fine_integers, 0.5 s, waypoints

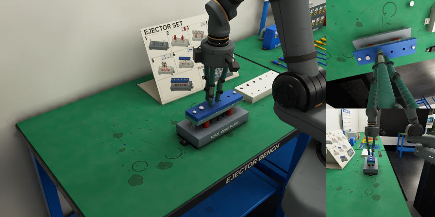R 490 -158 132, 0 0 -100, 26 -97 0, 22. Base. Camera 92 699 722, 47 -68 -56, -82 -57 0
48988,-15752,13240,31108,4058,-18,2183,0,0,0

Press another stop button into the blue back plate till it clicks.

44294,-28639,13673,29652,10432,-56,2489,-1,-6,1
